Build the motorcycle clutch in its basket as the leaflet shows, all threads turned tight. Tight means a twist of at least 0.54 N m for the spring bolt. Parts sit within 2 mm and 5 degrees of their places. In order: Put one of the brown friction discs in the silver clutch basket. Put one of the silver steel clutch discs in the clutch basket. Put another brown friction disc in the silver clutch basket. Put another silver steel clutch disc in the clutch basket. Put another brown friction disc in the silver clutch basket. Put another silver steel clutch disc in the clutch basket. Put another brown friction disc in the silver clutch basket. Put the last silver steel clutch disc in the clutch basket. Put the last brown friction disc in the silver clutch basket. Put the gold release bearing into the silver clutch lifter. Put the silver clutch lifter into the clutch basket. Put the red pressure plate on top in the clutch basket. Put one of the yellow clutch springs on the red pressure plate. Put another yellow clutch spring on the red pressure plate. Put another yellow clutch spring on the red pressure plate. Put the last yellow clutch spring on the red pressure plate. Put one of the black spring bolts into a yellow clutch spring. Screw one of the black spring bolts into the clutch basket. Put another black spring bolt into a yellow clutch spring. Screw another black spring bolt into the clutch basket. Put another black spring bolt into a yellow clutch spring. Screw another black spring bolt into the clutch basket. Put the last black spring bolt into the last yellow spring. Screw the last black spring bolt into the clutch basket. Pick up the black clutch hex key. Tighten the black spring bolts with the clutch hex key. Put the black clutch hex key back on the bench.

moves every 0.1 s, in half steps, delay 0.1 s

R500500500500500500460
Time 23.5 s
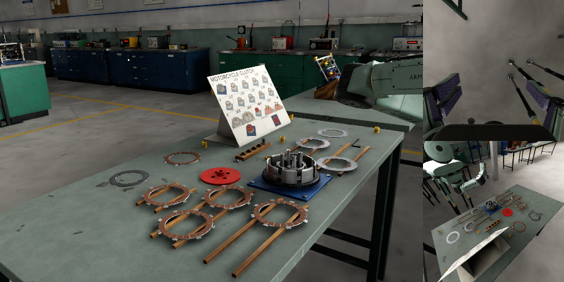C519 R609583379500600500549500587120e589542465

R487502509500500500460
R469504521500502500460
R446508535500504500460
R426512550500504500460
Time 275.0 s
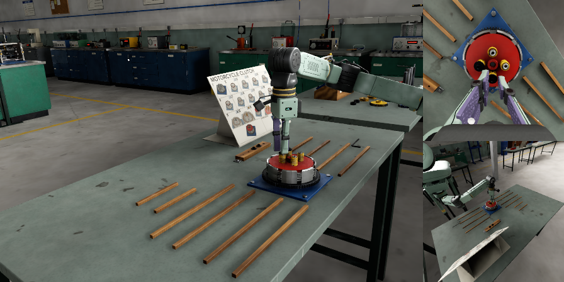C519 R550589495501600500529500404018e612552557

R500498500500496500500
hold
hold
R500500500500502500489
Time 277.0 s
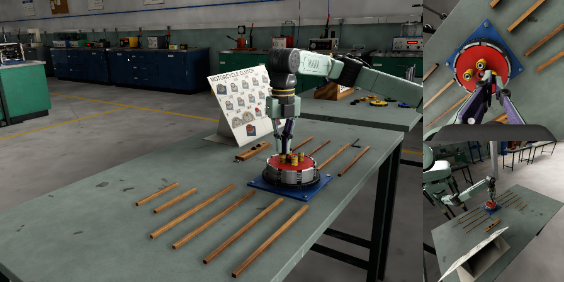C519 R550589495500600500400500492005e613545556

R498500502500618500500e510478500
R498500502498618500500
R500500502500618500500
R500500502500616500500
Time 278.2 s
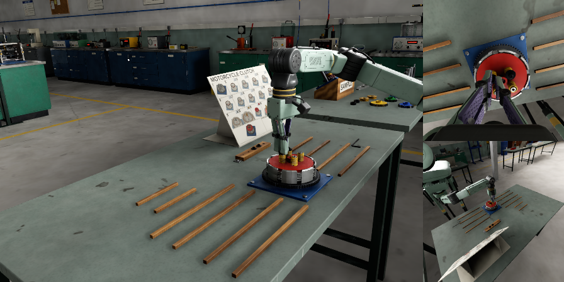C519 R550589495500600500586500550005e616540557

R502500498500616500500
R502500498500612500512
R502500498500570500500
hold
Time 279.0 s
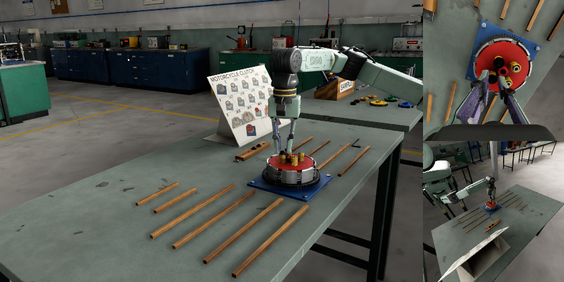C519 R551589495500600500597500475018e616539557

R498500502500386500500
R500500502500384500500e493520504
R498500500500382500500
R498500500502380500500e494516499
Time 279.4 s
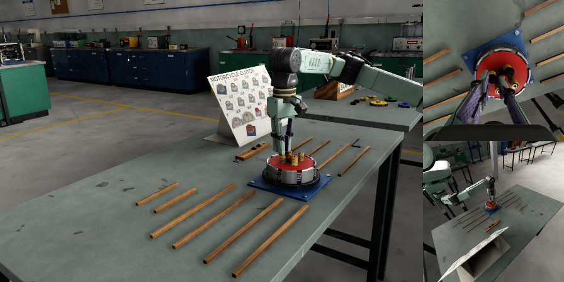C519 R550589496500600500583500556018e615543557

R498500500502382500500
R498500500500380500500e494516499
R498502500500382500500
R498500500500384500500e496514499
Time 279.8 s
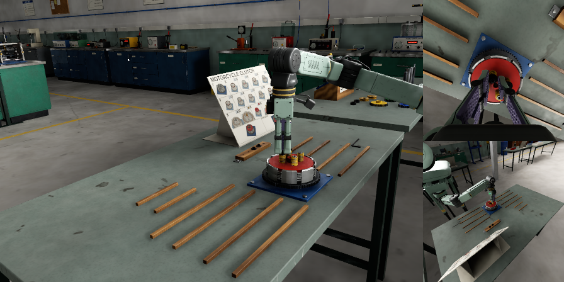C519 R550589496500600500508500600018e613547557

R498500498500380500500
R498500498500382500500e495510497
R498500498500384500500
R498500498500382500500e495510497
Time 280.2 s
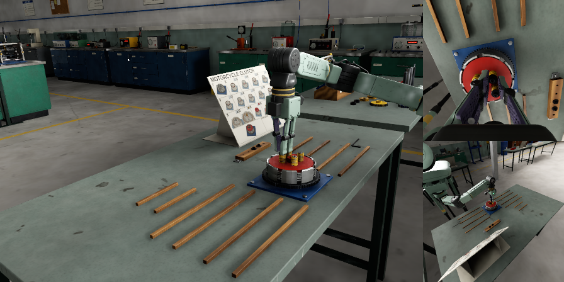C519 R550589496500600500427500568018e612550557

R500500498500382500500e500498498
R501500496500382502500e502486498
R502500498500384502500
R502500498500382500500e498506498
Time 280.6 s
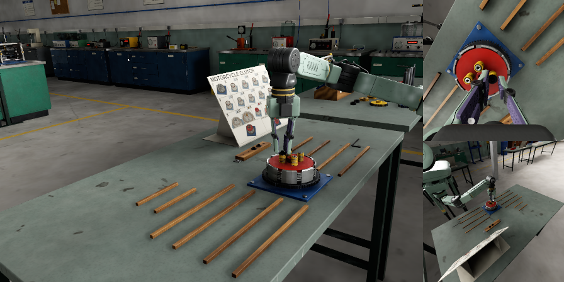C519 R549589495500600500401499485018e612550557

R502502498500382500500
R502498498500380500500e502494500
R502500500500382500500e504484501
R502500502500382500500
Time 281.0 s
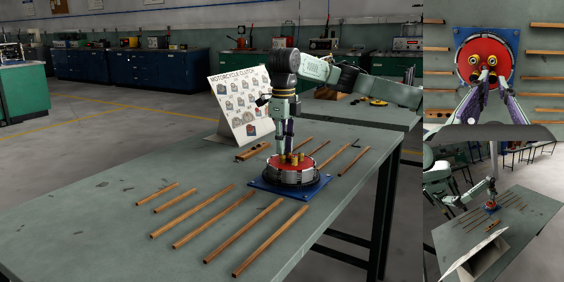C519 R550589495500600500449500414018e612551557

R502502500500382500500e498510500
R502504500500390500500
R502500500500432500500
R500500500500478500489
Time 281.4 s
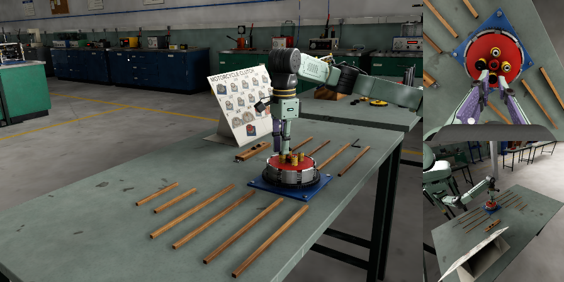C519 R550589495500600500529500404018e611552557

hold
hold
hold
R502500498500508500500
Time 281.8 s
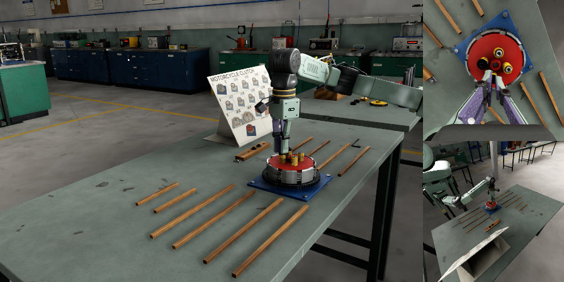C519 R550589495500600500533500405006e611553557

R500500498500546500500e502490500
R500500498500586500500
R498500498500608500500e507486503
R498500498500612500500
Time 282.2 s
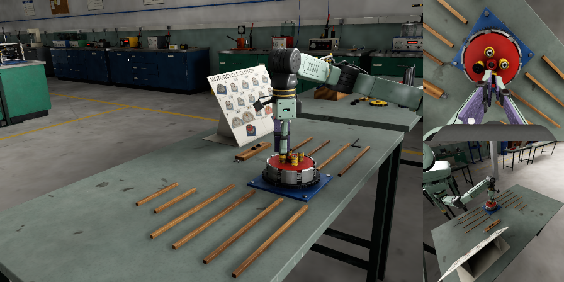C519 R550589495500600500489500401005e611552557

R498500498500610500500e504488499
R498500500500610500500
R498500500500610500500e506484501
R498500500500612500500
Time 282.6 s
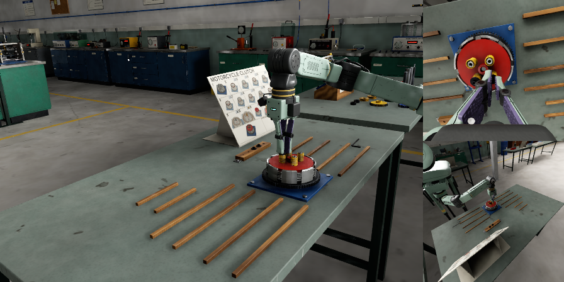C519 R550589495500600500419500441005e612549557

R498500500500610502500e506484501
R498500500500608502500
R498500502500610500500e508480500
R498500502498612500500
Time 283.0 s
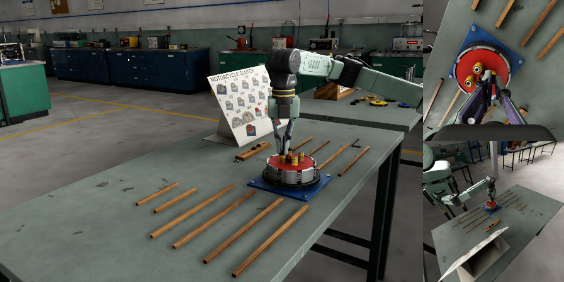C519 R550589495500600500402500521005e613546557

R500500502500608500500e508480500
R500500502500610500500
R500500502500612500500e508480498
R500500502500612500500
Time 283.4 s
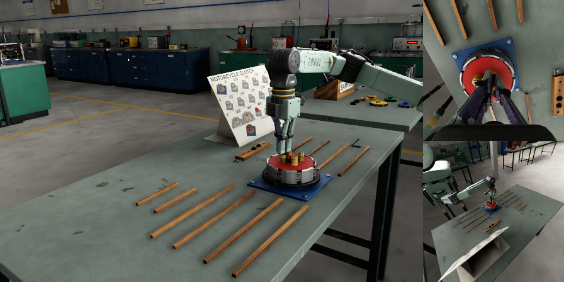C519 R550589496500600500458500591005e615540557

R500500502500612500500e500500502
R502500502500612500500
R502500500500612500500
R502500500502612500500e500502500
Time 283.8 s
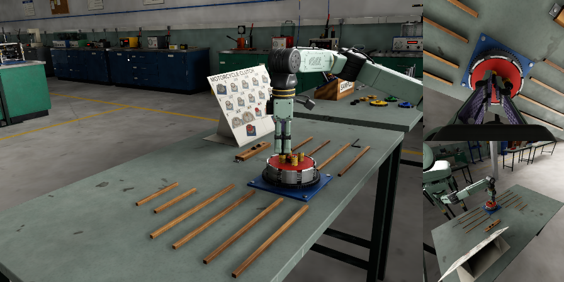C519 R550589496500600500529500596005e616540557

R502500500502612500500
R502500500500604500500
R502500500500564500500
hold
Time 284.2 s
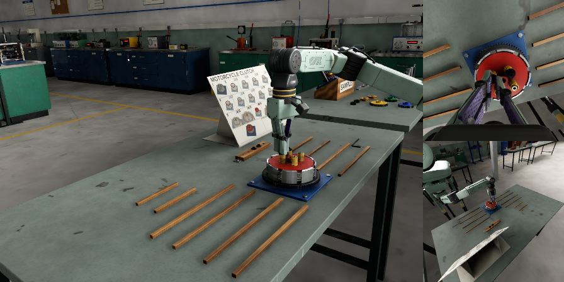C519 R550589495500600500589500546007e616539556

hold
R500502502500500500500
hold
R500502502500500500511
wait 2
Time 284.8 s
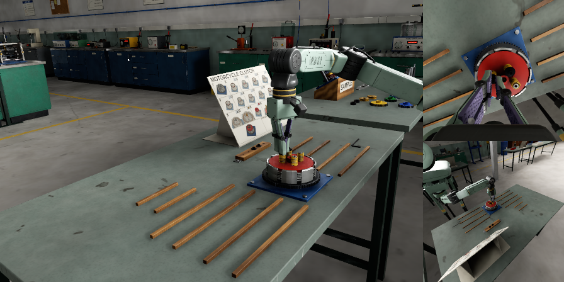C519 R550589495500600500590500544008e616539557

hold
hold
hold
R500496500
R502482500
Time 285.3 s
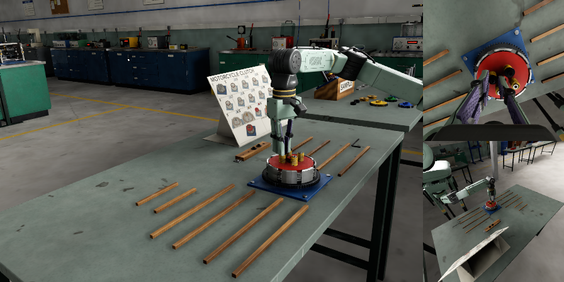C519 R550590496500600500590500544018e616539557

R502470500
R500466500
R498470500
R500482500
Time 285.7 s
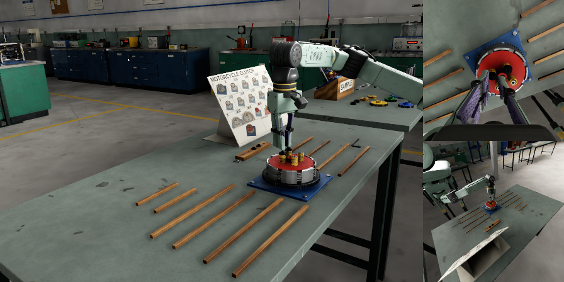C519 R551584496500600500590500544018e616537556

hold
hold
hold
hold
R494506522500486500500
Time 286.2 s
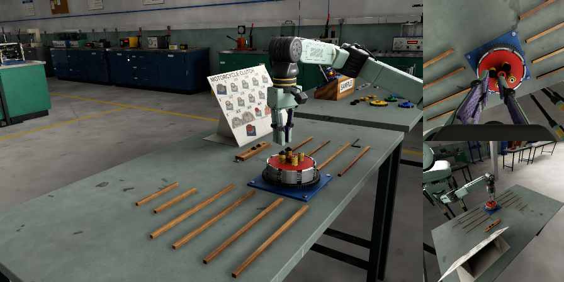C519 R551582496500600500590500544018e617537555

R489510547500470500500
R485516575500454500500
R482518591500442500500
R478522604500434500500e516524550
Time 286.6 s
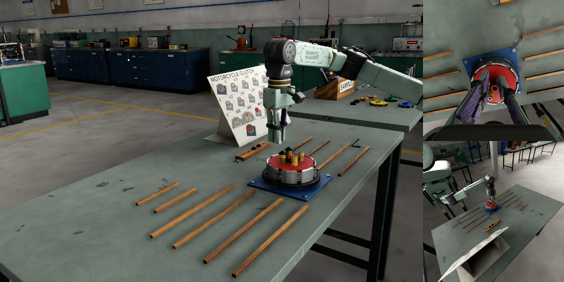C519 R548585507500600500575500566018e618540561

R477522609500430500500e517522545
R479522608502432500500e516524540
R478524611502432500500e515526536
R477524609500430500500e515522532
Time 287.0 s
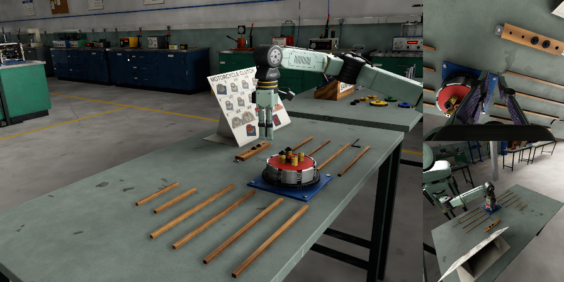C519 R542590534500600500527500596018e622547573

R478522611500430500500
R480520604502434502500
R480520594502440502500
R484514571500454500500
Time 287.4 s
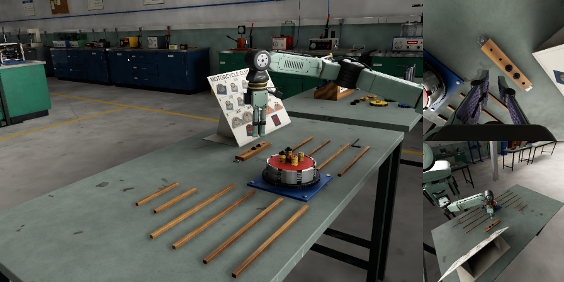C519 R538594555500600500483500599018e624551577

R489510547500468500500
R495504524502482502500
hold
hold
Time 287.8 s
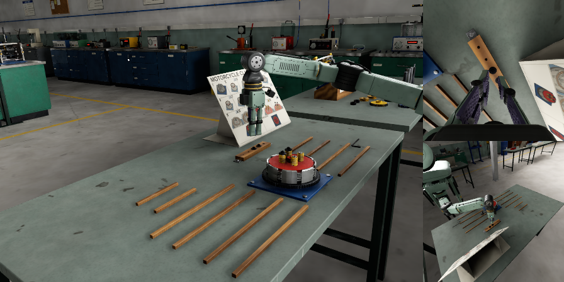C519 R536596564500600500463500593018e624553578

hold
hold
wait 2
R500520500e501504504
R498540500e499514506
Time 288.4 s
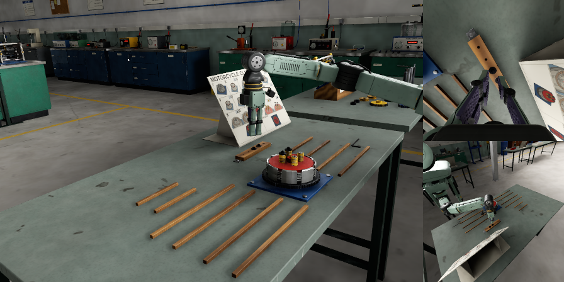C519 R536596563500600500463500593018e624553578

R498550500e500520508
R498548498498502500500
R500540500
R500530502
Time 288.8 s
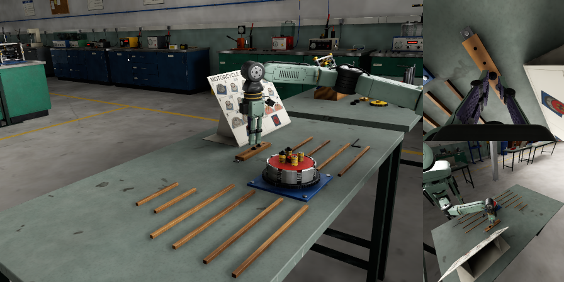C519 R536606563500600500464500593018e624557580

R500516500
hold
hold
R500500500500500500482
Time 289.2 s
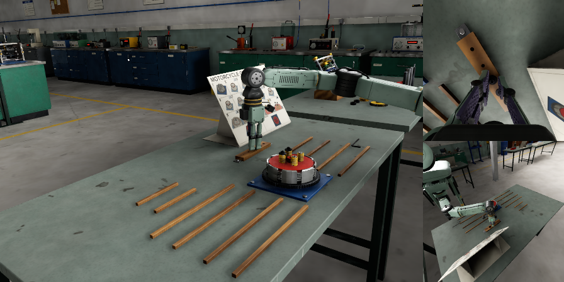C519 R536610563500600500464500593018e624560580

hold
hold
hold
hold
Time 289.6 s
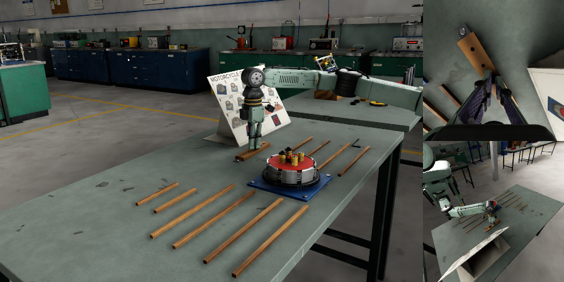C519 R536609563500600500464500593006e624560580

hold
hold
hold
hold
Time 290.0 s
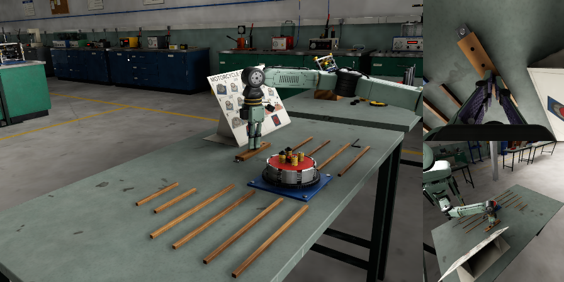C519 R536609563500600500464500593004e624560580

hold
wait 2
R500482498500498500500
R502460491500490500500
R511452463500462500500
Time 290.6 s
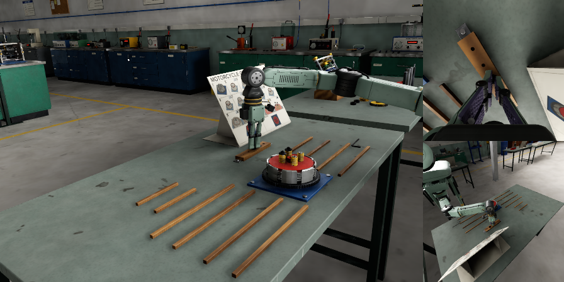C519 R536608563500600500464500593004e624559580

R518458437500434500500e498476492
R521464424502420500500e498476490
R521464422500418498500e493482485
R523464422500418498500e491486484
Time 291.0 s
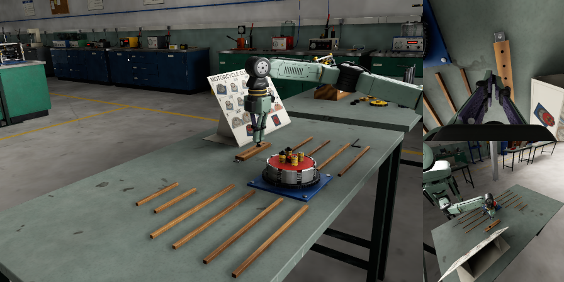C519 R540598549500600500422499563004e624553578

R522464420500418500500e488488482
R522464420500416500500e487486478
R523464422500416498500e487488476
R521464422500418498500e484486471
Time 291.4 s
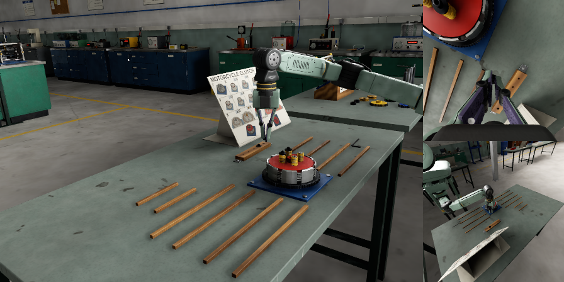C519 R544591534500600501401500513004e622551575

R521464422500418498500e483488469
R521470422498418500500e484492471
R524476418500414500500e481492465
R522486420500416500500e483490465
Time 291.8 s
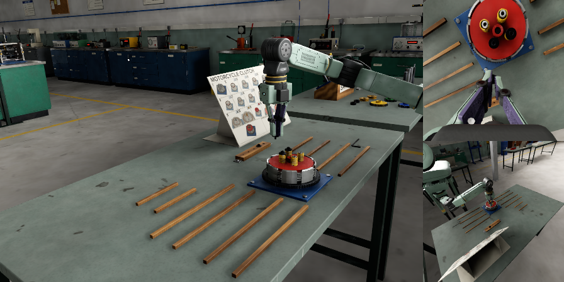C519 R549583517500600500412500452004e619548568

R522496420500416498500e487484466
R522506420500416498500e487492468
R521510424498420500500e483504469
R518512437498432500500e485510475
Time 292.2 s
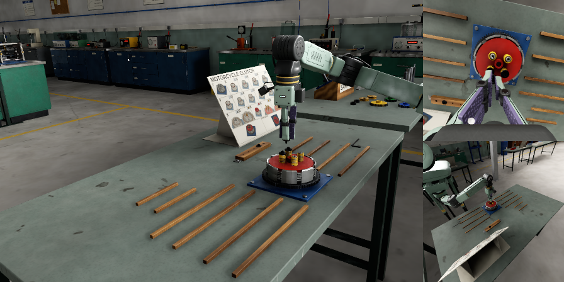C519 R554582499500600501459501409004e615546560

R514510450500448500500
R509504472500470500500
R502502491
hold
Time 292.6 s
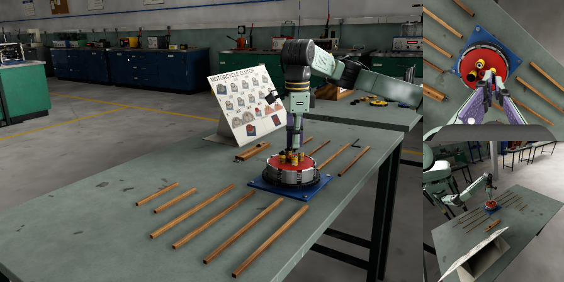C519 R558584488500600501498501400004e612548556

hold
hold
hold
hold
R500512500
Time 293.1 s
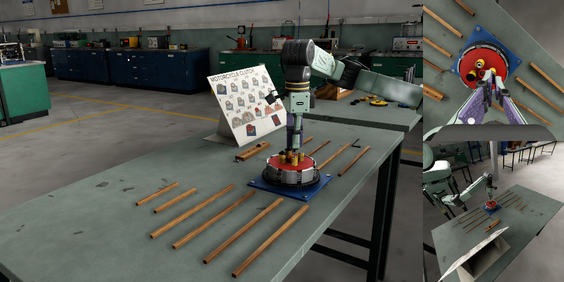C519 R557584489500600501498501400004e612548556

R500522500498500498500
R500524500
R500518500
R500512500
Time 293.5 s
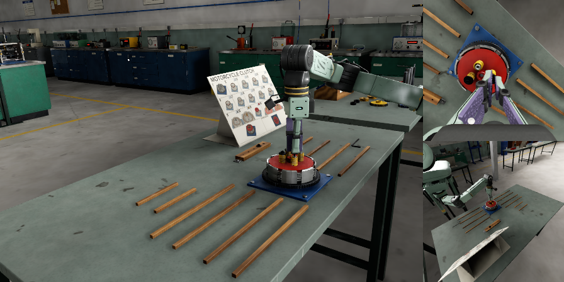C519 R558587489500600499498499400004e612550557

hold
hold
hold
hold
R500502500
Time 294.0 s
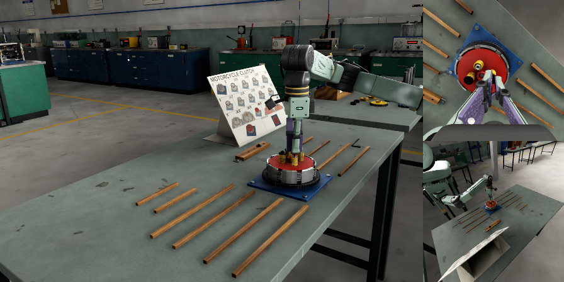C519 R558587489500600500498500400004e612550557

R500484498
R502472498
R500474500
R500486500
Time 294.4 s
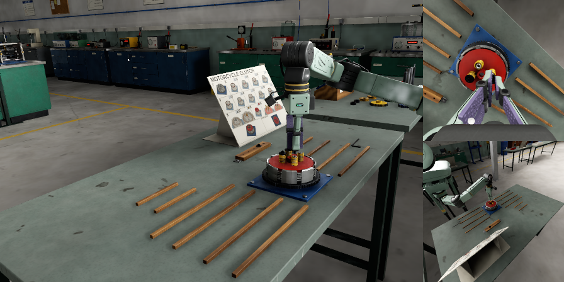C519 R558584488500600499498499400004e612549556

R500494500
hold
hold
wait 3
R500514502500500502500e501502506
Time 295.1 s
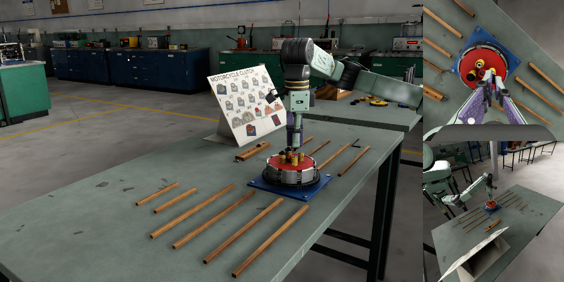C519 R558583489500600500498500400004e612549556

R498524502e502504508
R498520502500498500500
R500510500
R502504500
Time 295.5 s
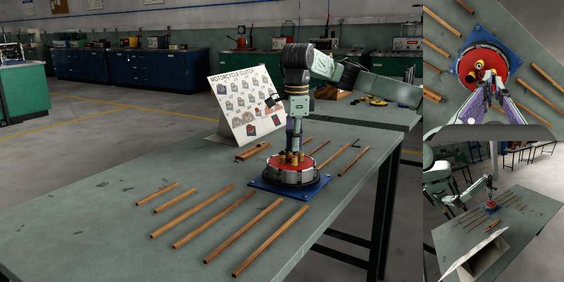C519 R557586489500600500498500400004e612549557

R500504500
R500504500
R500504500
hold
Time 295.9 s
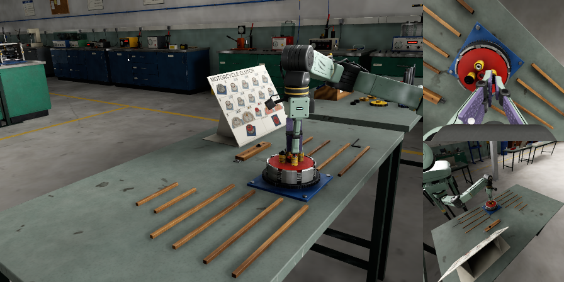C519 R557587489500600500499500400004e612550557

hold
hold
R500502500
R500506500
R500510500
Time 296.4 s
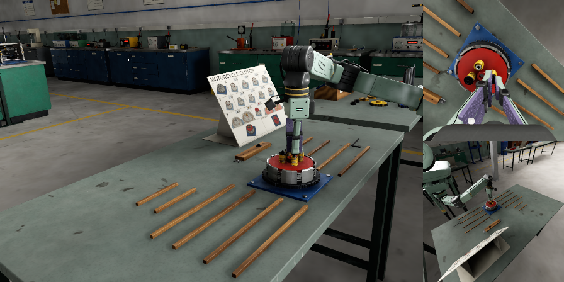C519 R557588489500600500499500400004e612550557

hold
hold
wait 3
R498502500500550500500e502492500
R498502500500600500500
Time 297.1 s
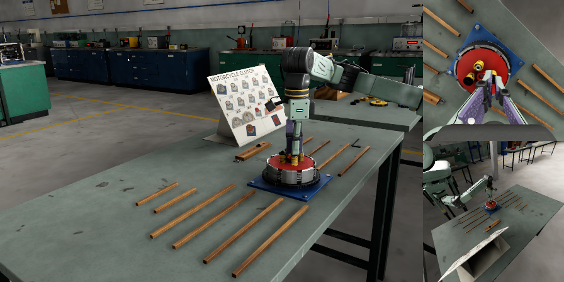C519 R558589489500600500499500400004e612551557

R496502501500616500500e506482501
R496502501500618500500
R496502501500618502500e508478500
R496502503500620500500
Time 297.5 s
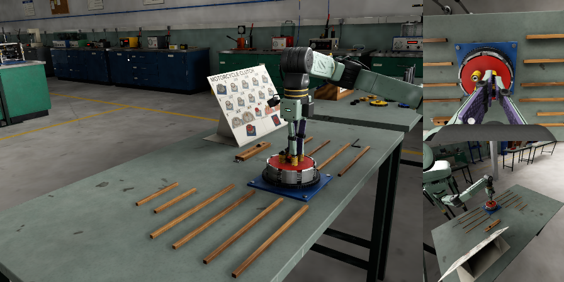C519 R557589489500600500420500441004e613546557

R498502502500620500500e508476498
R498502502500618500500
R498502502500618500500e510474498
R498502502502616500500
